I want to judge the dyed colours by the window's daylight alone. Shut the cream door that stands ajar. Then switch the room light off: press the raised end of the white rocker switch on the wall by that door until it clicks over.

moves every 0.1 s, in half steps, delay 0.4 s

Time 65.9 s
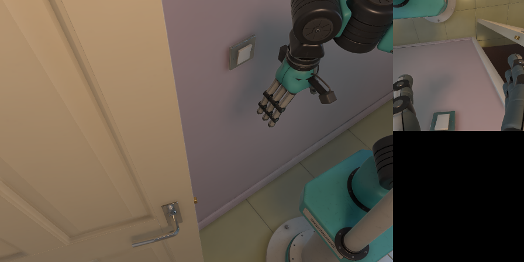C557 R542653361500600500414500449106t500436622i519562623m500562623r481562623

hold
Rt500506503i500497501m500497501r500497501
Rt500531509i500483506m500483506r500483506
Rt500559506i500465509m500465509r500465509
Rt500580492i500455506m500455506r500455506
Rt500573480i500460502m500460502r500460502
Ri500474499m500474499r500474499
Rt500523488i500493500m500493500r500493500
Rt500509495i500498499m500489498r500498499
Rt500504496i500495493m500479491r500495493
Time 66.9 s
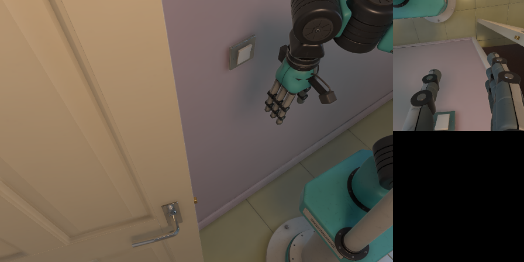C557 R542653361500600500414500449037t500482631i519534632m500534632r481534632

Rt500493500i500493478m500480477r500493478
Rt500488499i500499465m500484464r500499465
Rt500485500i500504470m500489467r500504470
Rt500485502i500507481m500489474r500507481
Rt500494500i500503492m500498488r500503492
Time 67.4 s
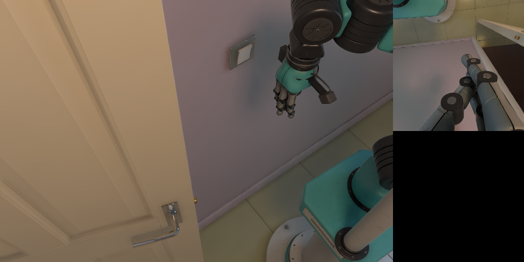C557 R542653361500600500414500449000t500516621i519509630m500523632r481509630

Rt500496499i500503498r500503498
Rt500498499i500502499m500500497r500502499
R498502496500498502500t500499500m500499496
R491504493500496504500t500499501
R482506486501492510500
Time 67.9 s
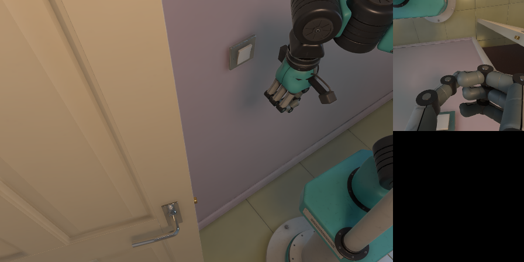C557 R542653361500600500414500449000t500501622i519507592m500511596r481507592

R473510477502486518500t500500501m500499499
R465514467500482524500
R456518460501480526500
R453520457503478528500
R451522453503476530500
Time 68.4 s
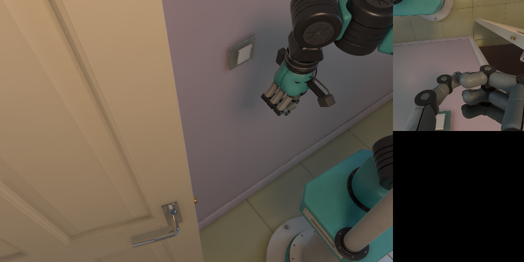C557 R540654360497600500416497446000t500499621i519509591m500510591r481509591

R449522451505478530500
R444522447505478530500
R444522445507480529500
R446522445511480529500
R446522445515480529500
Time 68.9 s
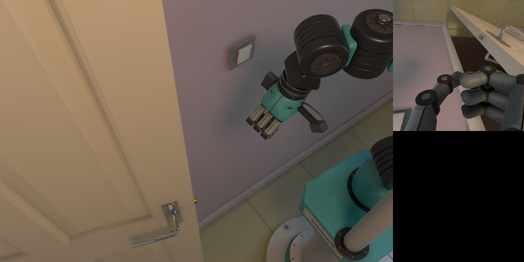C557 R528659349472596499431479431000t500500621i519509591m500510591r481509591

R444520447515482529500
R443520450517482528500
R445520453519484526500
R443518458521484526500
R440520462523484524500
